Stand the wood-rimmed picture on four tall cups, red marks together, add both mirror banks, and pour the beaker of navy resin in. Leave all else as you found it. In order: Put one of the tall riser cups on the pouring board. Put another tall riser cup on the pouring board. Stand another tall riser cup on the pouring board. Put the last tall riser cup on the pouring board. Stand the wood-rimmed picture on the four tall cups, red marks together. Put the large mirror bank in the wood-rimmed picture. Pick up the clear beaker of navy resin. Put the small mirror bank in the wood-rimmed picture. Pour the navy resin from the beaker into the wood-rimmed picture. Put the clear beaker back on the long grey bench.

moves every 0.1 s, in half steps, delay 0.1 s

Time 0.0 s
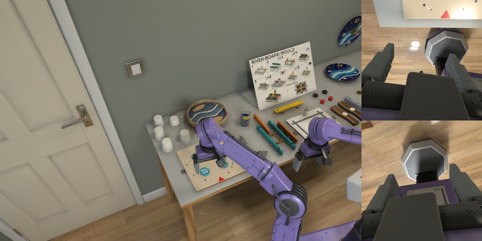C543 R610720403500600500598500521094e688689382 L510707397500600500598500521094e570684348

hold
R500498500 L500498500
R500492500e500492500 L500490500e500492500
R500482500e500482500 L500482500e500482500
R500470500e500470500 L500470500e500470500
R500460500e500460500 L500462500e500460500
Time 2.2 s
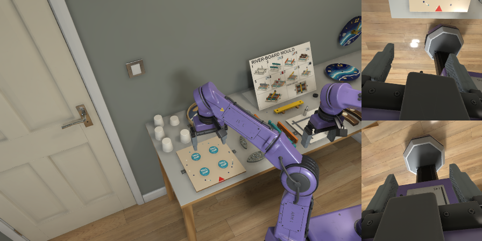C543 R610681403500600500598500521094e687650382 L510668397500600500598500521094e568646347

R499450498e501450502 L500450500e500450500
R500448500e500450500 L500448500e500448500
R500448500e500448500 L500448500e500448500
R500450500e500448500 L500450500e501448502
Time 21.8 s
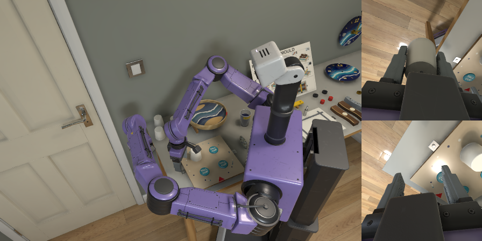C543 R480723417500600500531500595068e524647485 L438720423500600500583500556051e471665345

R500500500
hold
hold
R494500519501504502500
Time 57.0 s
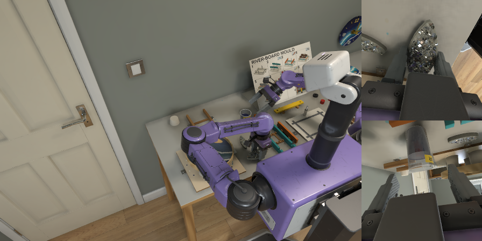C543 R577725504426564482524500403089e677667458 L572741443500600500542500409049e495675409

L477384492500510500500e482436479
R500498500 L447408485500520500500e456460463
L418440476498530501500e432484448
L396470472498538501500e417506434
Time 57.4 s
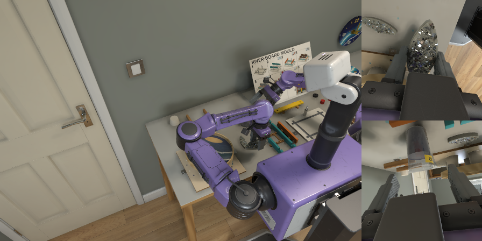C543 R578725504426564481524500403089e677667458 L564725440500600501532501405049e488667403

L386488469498542501500e416518425
L383498469498544501500e417528417
L383502469498544501500e422532411
L383502469500544503500e428532404
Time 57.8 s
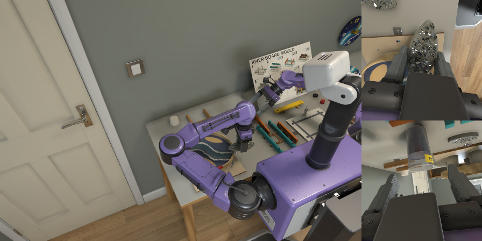C543 R577725504426564481524500403089e677667458 L544723435501600500507500400049e473671389

L382502467501544502500e440528400
L382502467498544501500e447524397
L384502466498544501500e456524396
L385500468498542501500e463522396
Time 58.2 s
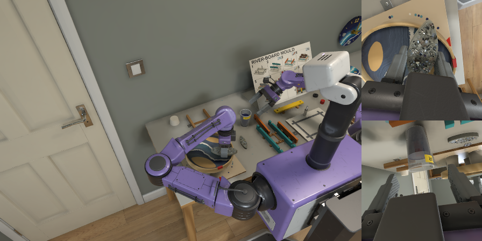C543 R577725504426564482524500403089e677668458 L524723430500600500480500402049e463676371

L390500469498540501500e471518400
L408502476498534501500e480516418
L430502482500526503500
L460502490
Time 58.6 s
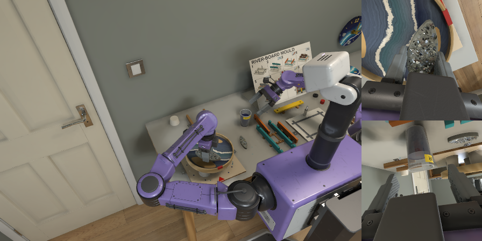C543 R577725504426564482524500403089e677668458 L507723425500600500460500408049e459679357

L482500496500506500500
L496500498500502500500
hold
hold
L500514500500502500500
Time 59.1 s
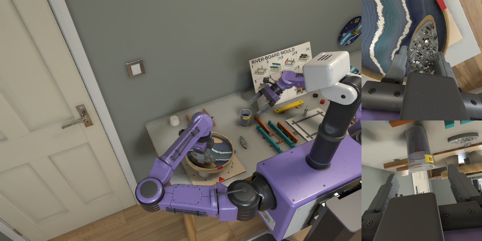C543 R577725504426564482524500403089e677668458 L505723424500600500457500410049e459679355

L500528497
L500536497500502500500
L500534497500502500500
L499528498
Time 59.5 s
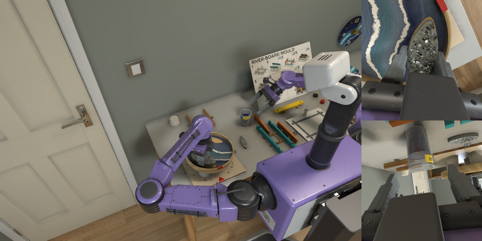C543 R577725504426564482524500403089e677668458 L505729424500600500456500410049e459681354

L499524498
L500516500
L500508500500500500510
L500502500500500500507
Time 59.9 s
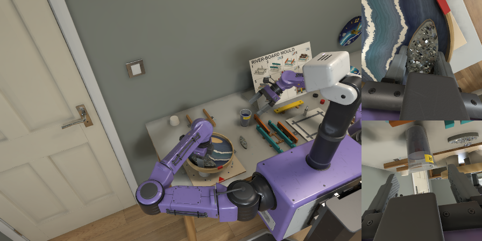C543 R577725504426564482524500403089e677668458 L505732424500600500456500410059e459682354

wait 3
L502500499
hold
hold
R486514501 L500480500
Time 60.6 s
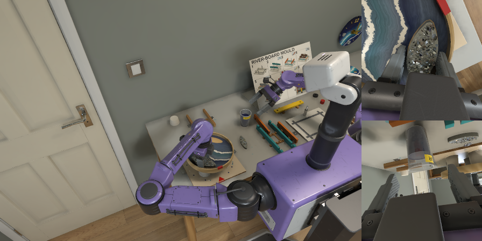C543 R577725504426564482524500403089e677668458 L505732424500600500456500410056e459682354

R467532499500500500493 L500458500
R448556496 L504430505500494500500
R438572493500500500489 L511418509500488500500e501470519
R440572489 L520434517500476500500e506476535
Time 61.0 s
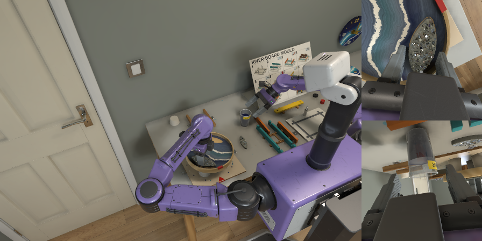C543 R570733503426564481525500403078e670670461 L505722425500600500459500409056e459678355

R450564489 L531464525500466500500
R461550491 L537492527500458500500
R470538492 L538502529500456500500
R480522497 L538506529500456500500
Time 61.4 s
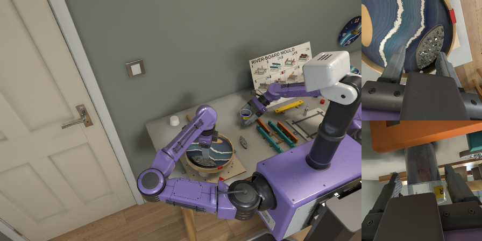C543 R562743501426564481525500403078e663675464 L511718429500600500481500402056e461675363

R490510497500502500477 L537506530500456500500
L537508530500456500500
L538506529502456499500e516490543
L538506529502456499500e516496543
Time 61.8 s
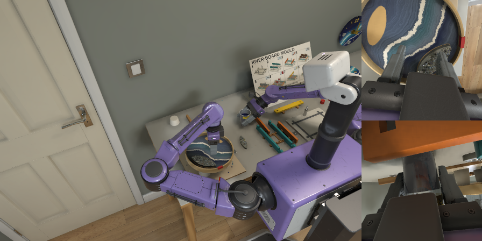C543 R561745501425564482524500403058e662675464 L518719434500600500508500400056e464672371

L538506529502456499503
L538508529500456500500
L538508529500456500500
L537506530500456500500
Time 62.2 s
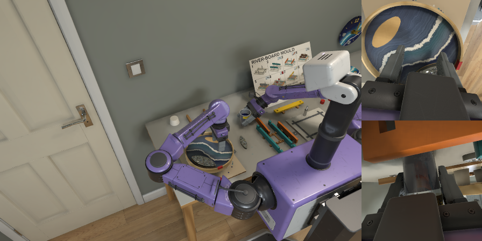C543 R561745501426564482524500403058e662675464 L525720440500600500535500406059e467670379

L537506530502456499500
L537506530502456499500e526490538
L538506529500456500500e526492538
L538508529500456500500
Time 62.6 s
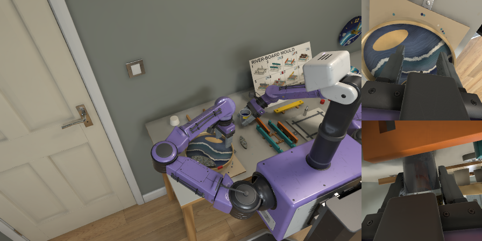C543 R561745501425564482524500403058e662675464 L531722445500600500559500419059e472668386

L540506530500456500500
L538506529502456499500
L538506529502456499500
L537506530500456500500e532490534
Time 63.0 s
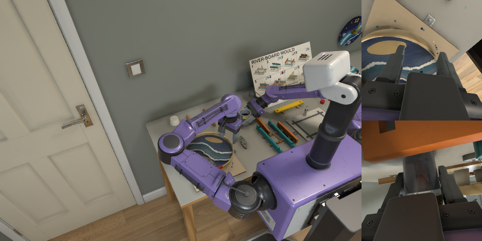C543 R561745501425564482524500403058e662675464 L538723450500600500579500438059e477665392

L537506530501458502500
L537506530500458500500
L538506529502456499500
L537508530502456499500
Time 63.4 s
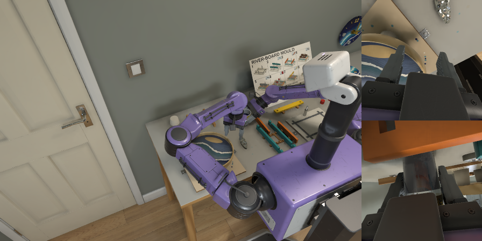C543 R561745501425564482524500403058e662675464 L545724456500600500592500461059e484663399

L538508529502456499503e540490530
L537508530500456500500e540496530
L538510529500456500500
L538512529500456500500
